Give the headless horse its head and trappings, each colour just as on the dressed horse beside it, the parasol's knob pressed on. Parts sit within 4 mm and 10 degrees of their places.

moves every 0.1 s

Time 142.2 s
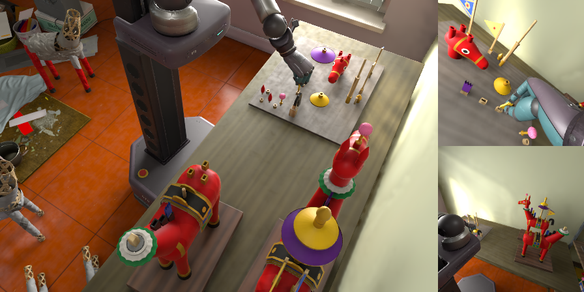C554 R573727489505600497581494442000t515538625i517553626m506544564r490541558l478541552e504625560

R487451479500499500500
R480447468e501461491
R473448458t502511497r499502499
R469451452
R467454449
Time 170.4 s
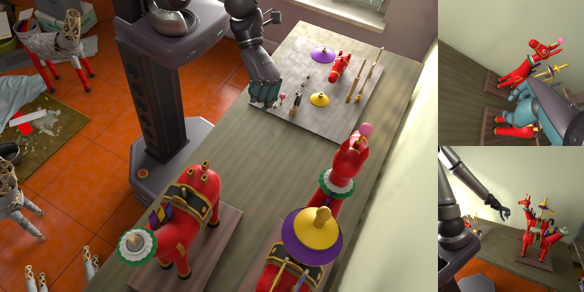C554 R525663406485596477562491422013t515527624i515567626m506543574r490540566l479539559e486548489

R536532555505498496500
R536532555504497496500
R536533555504496496500
R537533555505494496500
R536534555505493496500
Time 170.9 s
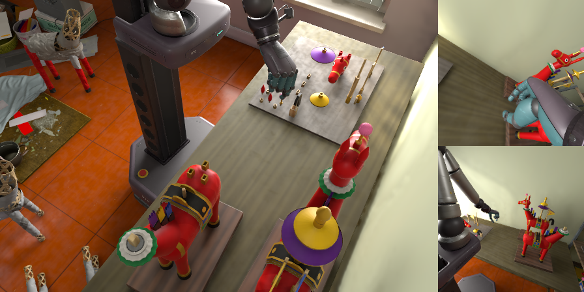C554 R539674426490598481565492424013t515527624i515567626m506543574r490540566l479539559e494550489

R536535554505492496500
R535537554505492496500
R535538553505491496500
R534540552506490496500
R533542551506489496500
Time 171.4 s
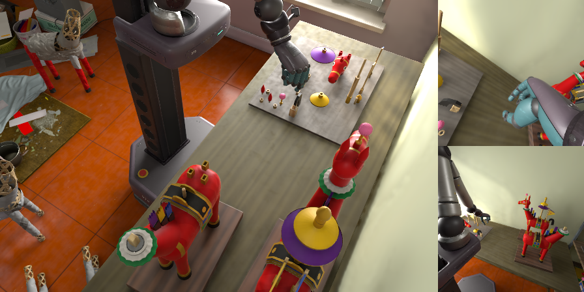C554 R555691449497599487574493433013t515527624i515567626m506543574r490540566l479539559e509557491

R532544549506489496500
R530547546505490496500
R527550542505490497500
R520549533504492498500
R513545523
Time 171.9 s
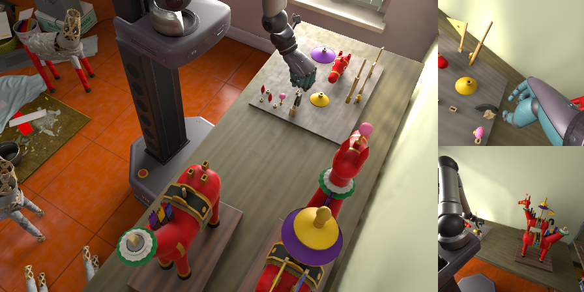C554 R566710466502600493582495442013t515527624i515567626m506543574r490540566l479539559e528572491

R507533513
R503519506501499499500
hold
hold
hold
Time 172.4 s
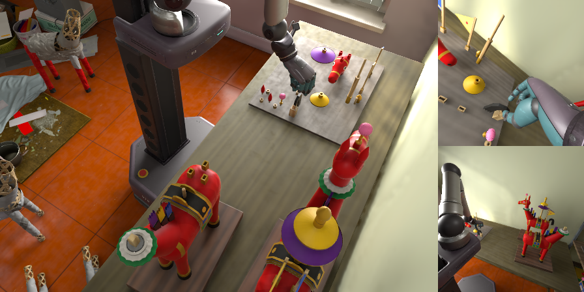C554 R568717468502600494582495444013t515527624i515567626m506543574r490540566l479539559e535579491

R498499500
hold
R498501500
R499508499
R499514499
R499518499
R498516500
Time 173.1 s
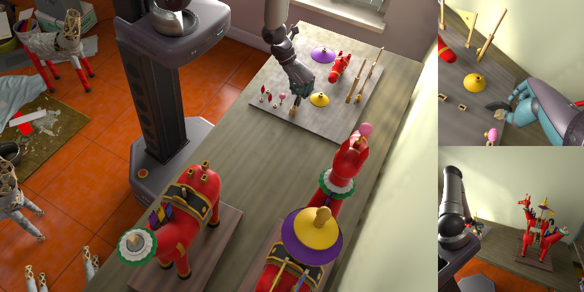C554 R568721468502600494582495443013t515527624i515567626m506543574r490540566l479539559e538583490

hold
R498505500
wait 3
R499499500
hold
hold
R498499499
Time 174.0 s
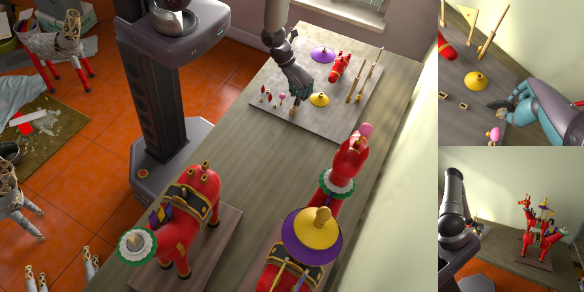C554 R568723468502600494582495444013t515527624i515567626m506543574r490540566l479539559e539586490

hold
hold
R499499499
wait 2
Rt500505500i500494500
hold
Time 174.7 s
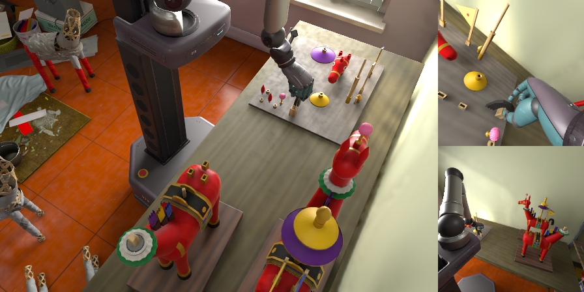C554 R567723468502600494582495444010t515529624i515564626m506543574r490540566l479539559e539585490

Ri501494500
Rt500504500i501494500
Rt500504500i501494500
Rt500504500i501494500
Rt500504500i501494500
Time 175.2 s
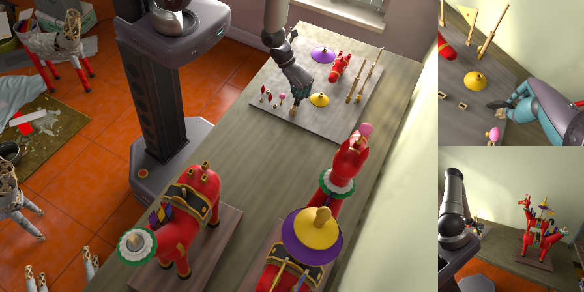C554 R568723468502600494582495444000t515535624i517556626m506543574r490540566l479539559e539585490

Rt500501500i500497499
Rt500505498i500494497m500500499r500500499l500500499
Rt501507498i501493497m500500497r500500497l501500497
Rt501509498i501493498
Rt501508498m500500497r500500497
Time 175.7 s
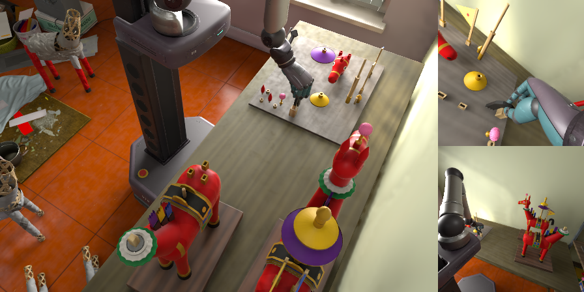C554 R567723468502600494582495444000t515536624i516555626m506544572r490540563l479539557e539585490

Ri501492498m500500497r500500497l500500498
Rm500500497l500501498
hold
Rt501506498m500500497r500501498l500501498
hold
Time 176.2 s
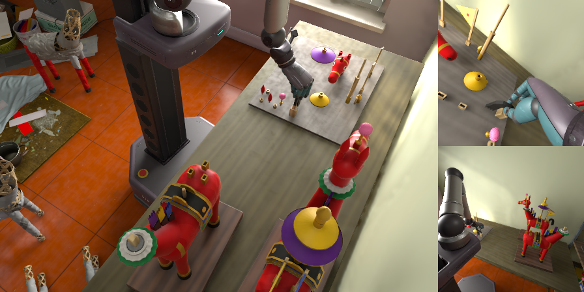C554 R568723468502600494582495444000t515536624i516555626m506544567r490540560l479540554e539585490

R498493500
R498484500t501507498m500501499r500501499l500501499
R497471498
R495460495500498500500
R490451487500495500500
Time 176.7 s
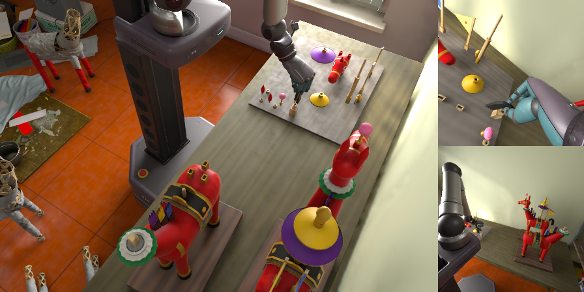C554 R567714467503600494583495444000t515535624i516554626m506545566r490541559l478541553e535579490

R483446478500491500500
R475445469501488500500
R470446463501485500500
R467449458501485500500
R466453457501485500500
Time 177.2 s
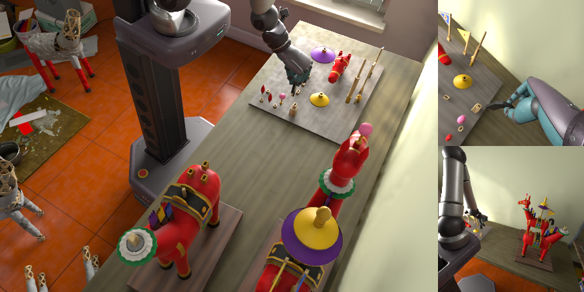C554 R557693454504600496591495459000t515535624i516554626m506545566r490541559l478541553e513559475

R466459457500487500500
R468464460500488500500
R469468462500490500500
R471471464500492500500
R472474465500494500500
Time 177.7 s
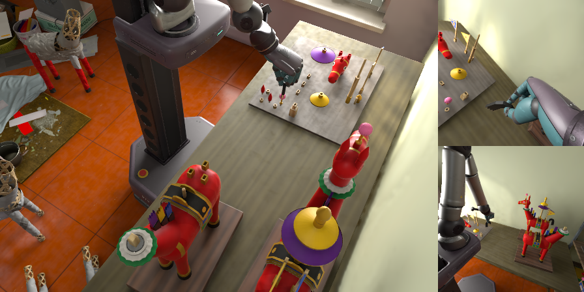C554 R547681441504600497596495472000t515535624i516554626m506545566r490541559l478541553e486550463

R473475465500495500500e457493499
R472475464500496500500
R470475462500496500500
R467474460
R464473456
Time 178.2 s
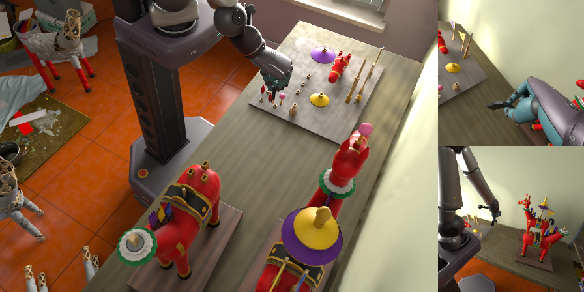C554 R535669424506600497597494478000t515535624i516554626m506545566r490541559l478541553e472547465

R460472453501500501500
R458471450501502501500
R456471448501504501500
R456472447501506501500
R456473446501508501500
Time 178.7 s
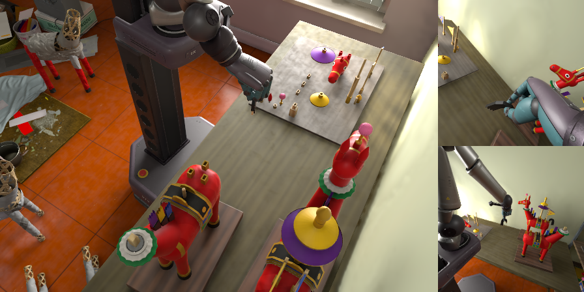C554 R519658404505600498596494474000t515535624i516554626m506545566r490541559l478541553e469547469

R457476445501510501500
R456478444500511500500
R456482444500513500500
R456487444500513500500
R457497445500513500500e494508468
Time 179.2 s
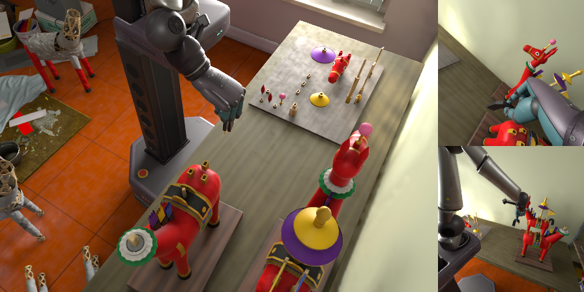C554 R502650382505600498591495459000t515535624i516554626m506545566r490541559l478541553e468548463

R460508449500512500500e493510463
R470520462500509500500e492511463
R481525476
R490521489
hold
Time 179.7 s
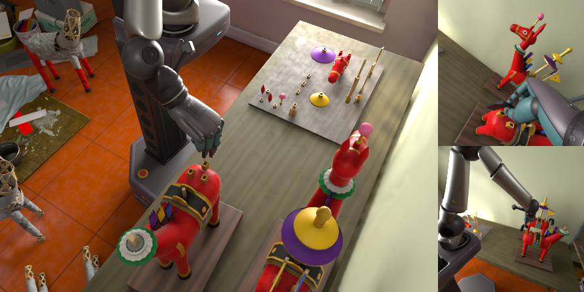C554 R492657369505600498586495450000t515535624i516554626m506545566r490541559l478541553e466551450

hold
hold
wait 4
R501500501
hold
hold
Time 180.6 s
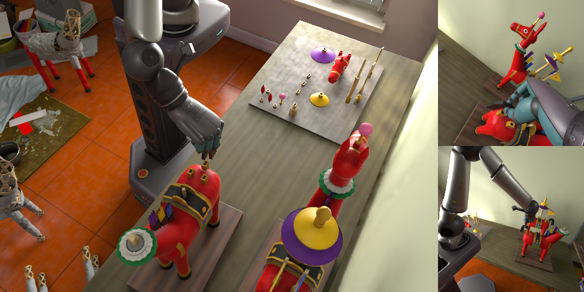C554 R492658369504600497586495450000t515535624i516554626m506545566r490541559l478541553e465552449

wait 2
R500501501500501500500
R500503502501502500500
R501505502501503501500
R501506502
R501507502
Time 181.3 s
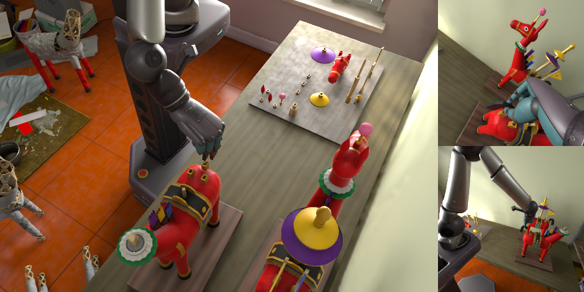C554 R493659369504600498585496448000t515535624i516554626m506545566r490541559l478541553e466552448

R500507501
R499507501
R499507501
R499507501
R500507501
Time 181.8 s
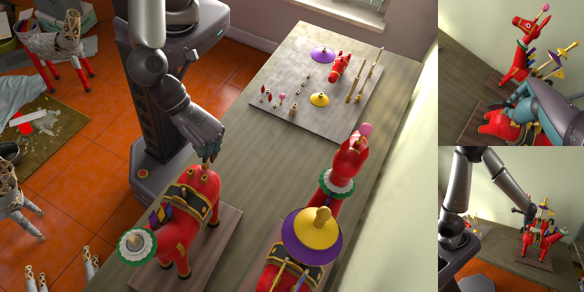C554 R493663370503600498585496448000t515535624i516554626m506545566r490541559l478541553e466553447

R500507501
R500508501
R500506501500501500500
R499504501
hold
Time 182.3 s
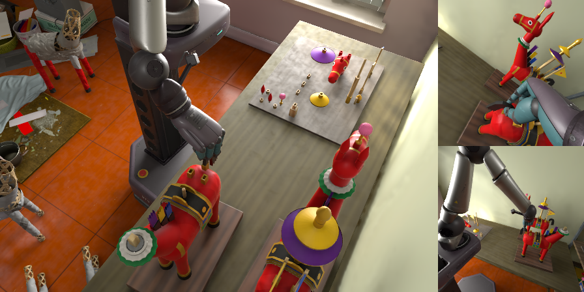C554 R493665370503600498585496447000t515535624i516554626m506545566r490541559l478541553e466553445

hold
hold
hold
hold
hold
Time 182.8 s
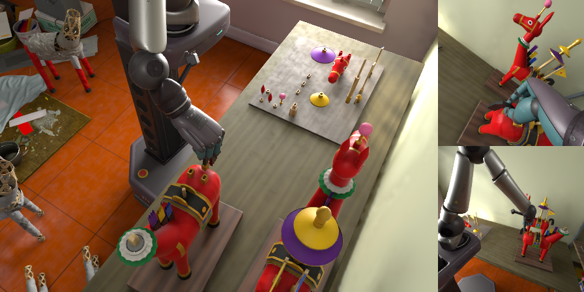C554 R493665370503600498585496447000t515535624i516554626m506545566r490541559l478541553e466553445

hold
hold
hold
hold
hold
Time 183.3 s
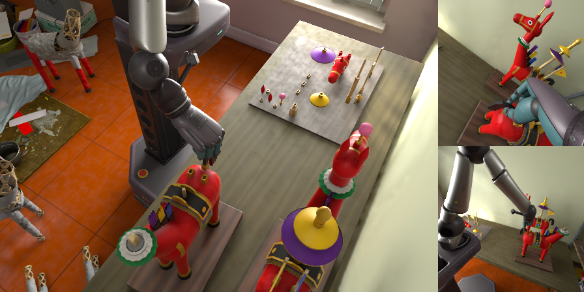C554 R493665370503600498585496447000t515535624i516554626m506545566r490541559l478541553e466553445

hold
Rt500505499i501494498
Rt500502499i500498499
Rt500499500i500501500
Rt500497500i499503500
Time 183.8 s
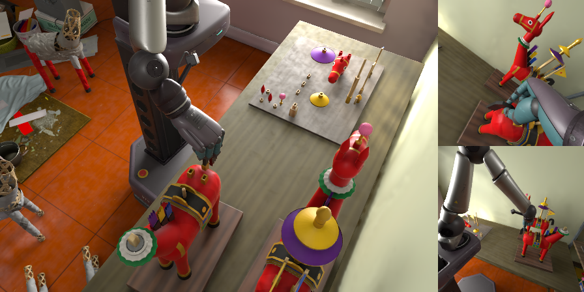C554 R493665370503600498585496447002t515534624i516555626m506545566r490541559l478541553e466553445

R500500500t500495500i499505500
Rt500492500i499512499m500500502r500500502l500500502
Rt500496500i499509500m500501503r500499505
Rt500499500i499505500m500499506l501498503
R500498501t500502500m500498504r500499505l501498503
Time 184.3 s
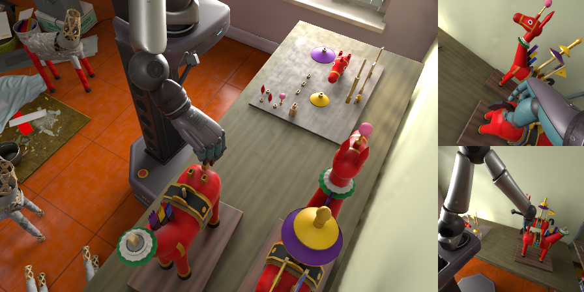C554 R493666369503600498585496447012t515528625i515565626m506544570r490540563l479540555e466553445

R500488501m500499504r500500502l500500503
R502476503r500500502l500500503
R516472512m500500502
R534476523m500500502
R549487535l500500501
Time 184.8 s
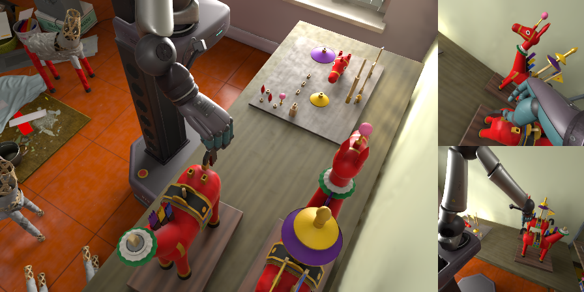C554 R499658373503600498585496447010t515529625i515565626m506543574r490540566l479539559e467551451

R557497542
R558504547
R558508549
R557509550
R557510550e504498513
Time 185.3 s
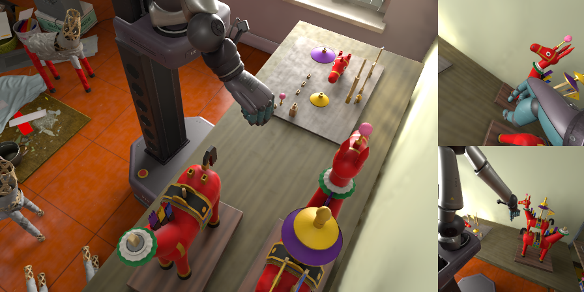C554 R522660391503600498585496447010t515529625i515565626m506543574r490540566l479539559e471548462

R556511551500501499500
R555512551
R554512551
R554512552
R554513552501500500500
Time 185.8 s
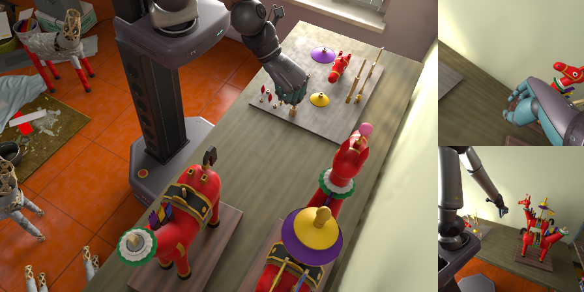C554 R545665411504600498584496446010t515529625i515565626m506543574r490540566l479539559e474548464

R554512552
R553513553
R553512553500501499500
R553512553
R553512553
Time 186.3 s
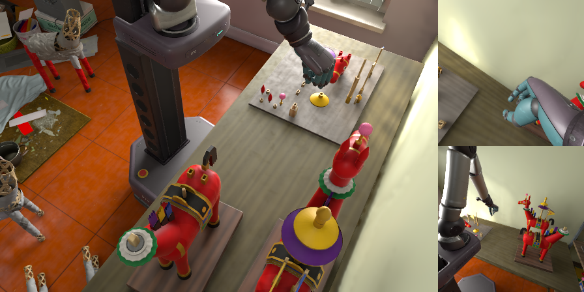C554 R564670430504600499584496445010t515529625i515565626m506543574r490540566l479539559e484550458

R554512553e541517481
R553513553501501499500
R553513553
R552513553
R552514553
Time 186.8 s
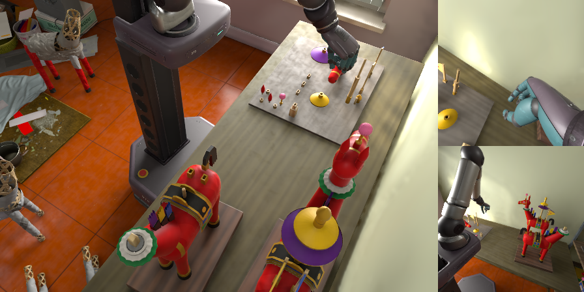C554 R588675453505600499583496445010t515529625i515565626m506543574r490540566l479539560e501558452

R552514553
R552514552500501499500
R552514552
R553515551e550537514
R553517550500501499500e549541517
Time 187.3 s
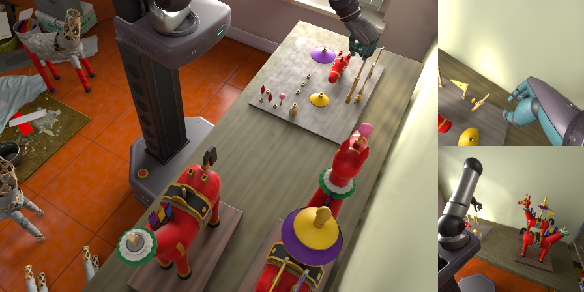C554 R609681474505600499583495444010t515529625i515565626m506543574r490540566l479539559e522570456

R554519548e548544520
R553523546e546547524
R549531539501501499500
R543541529
R530546516
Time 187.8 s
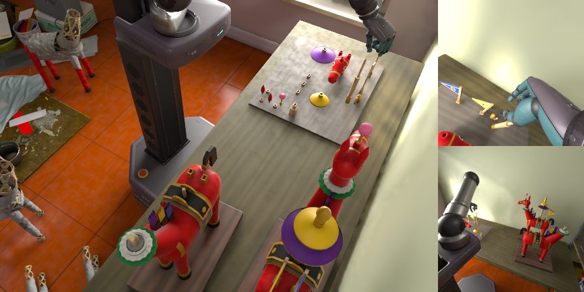C554 R630693490505600500582496443010t515529625i515565626m506543574r490540566l479539560e540589464

R517544507
R506531502
hold
hold
hold
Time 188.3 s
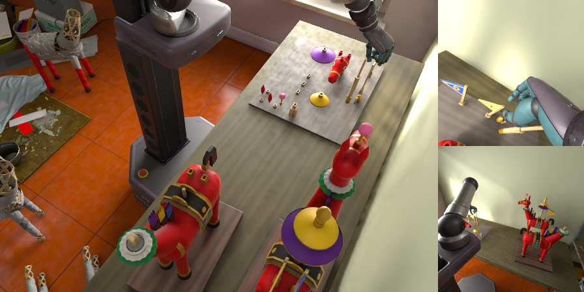C554 R633703491506600500582495443010t515529625i515565626m506543574r490540566l479539560e546598468

hold
hold
hold
R498499499
R498498498
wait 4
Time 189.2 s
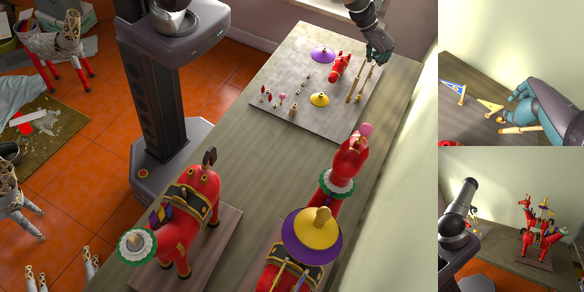C554 R633703490506600500582495443010t515529625i515565626m506543574r490540566l479539560e545598467

R500505503497500501500
R501511505494500502500
R501518506494500502500
R501521504e510521510
R500516501498500501500
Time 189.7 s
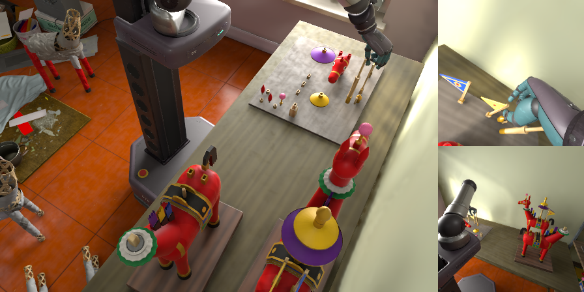C554 R633709491504600494582494443010t515529625i515565626m506543574r490540566l479539560e548602471

hold
hold
R498500501
hold
hold
hold
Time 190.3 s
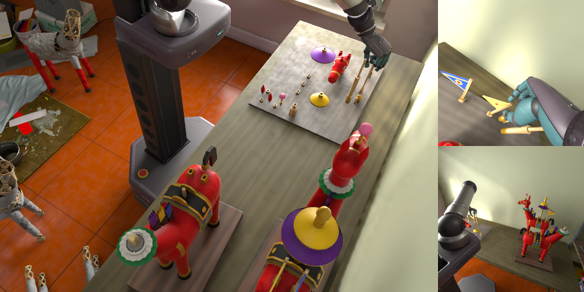C554 R633710492503600494582494443010t515529625i515565626m506543574r490540566l479539560e549605471

Rt500505500i501494500
hold
Rt500505500i501493500
Rt500505500i501494500
Rt500505500i501494500
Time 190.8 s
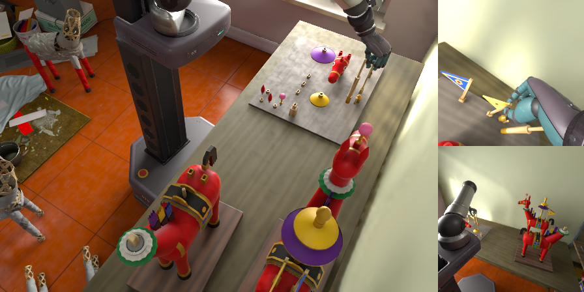C554 R633710492503600494582494443000t515536625i516556626m506543574r490540566l479539560e549605471

Rt500505500i501493500
hold
Rt500505498i500494498m500500499r500500499l500500499
Rt501506498m500500497r500500497l500500498
Rl500500497
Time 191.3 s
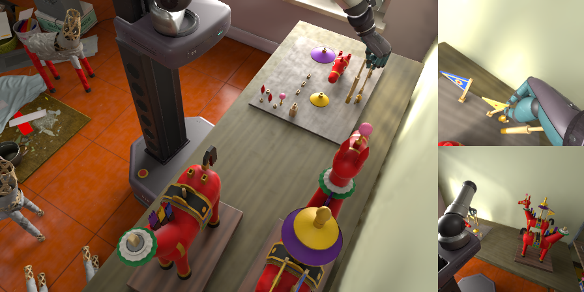C554 R633710492503600494582494443000t515535625i517552626m506544573r490540564l478540558e549604471

Rm500500497r500500497
Rm500500497r500500497l501501498
hold
R499494499m500500497r499501498l500501498
R499485499
R498473496
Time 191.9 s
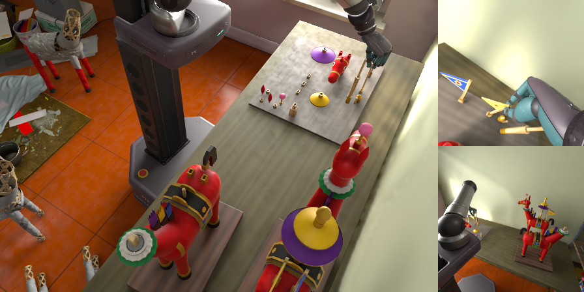C554 R633708491503600494582494443000t515535625i517552626m506544568r490541560l478541555e548604471

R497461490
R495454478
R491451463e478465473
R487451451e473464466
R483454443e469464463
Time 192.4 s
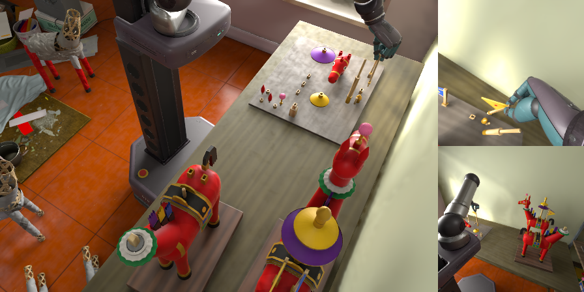C554 R631693482503600494582494443000t515535625i517551625m506544567r490541560l478541554e541591464

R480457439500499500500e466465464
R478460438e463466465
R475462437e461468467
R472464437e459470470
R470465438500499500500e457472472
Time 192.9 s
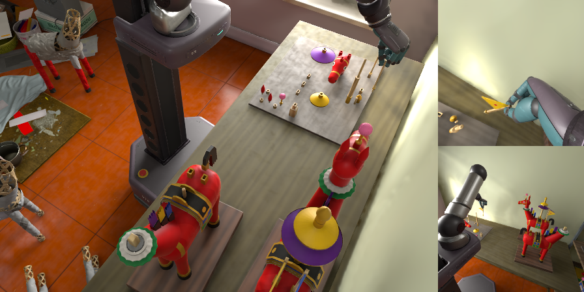C554 R622676455503600494582494444000t515535625i517551625m506544567r490541560l478541554e527578450

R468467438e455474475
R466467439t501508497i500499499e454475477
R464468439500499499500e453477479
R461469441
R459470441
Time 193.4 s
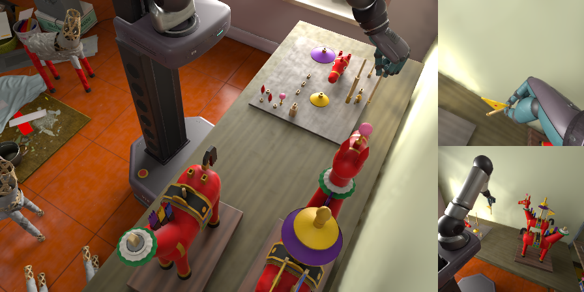C554 R610664433504600494583493445000t515536625i517552626m506544567r490541560l478541554e508567441

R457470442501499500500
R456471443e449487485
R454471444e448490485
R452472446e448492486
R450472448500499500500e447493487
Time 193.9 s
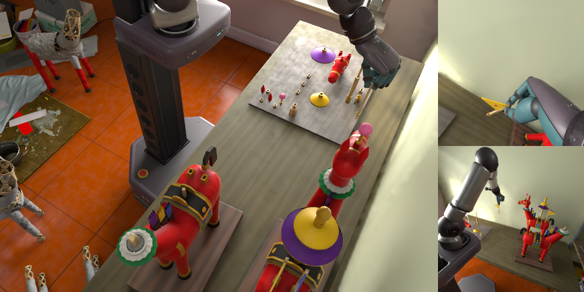C554 R591652409504600495584494445000t515536625i517552626m506544567r490541560l478541554e488562436

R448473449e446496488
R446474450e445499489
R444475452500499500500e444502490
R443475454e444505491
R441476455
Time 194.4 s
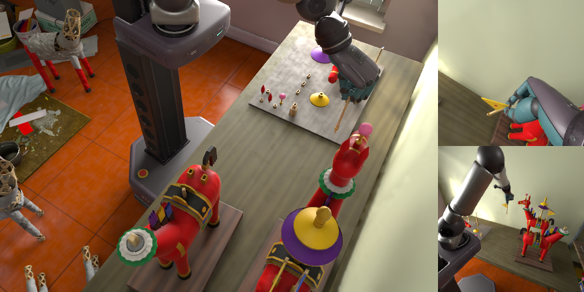C554 R570642390504600495584494446000t515536625i517552626m506544567r490541560l478541554e466561432

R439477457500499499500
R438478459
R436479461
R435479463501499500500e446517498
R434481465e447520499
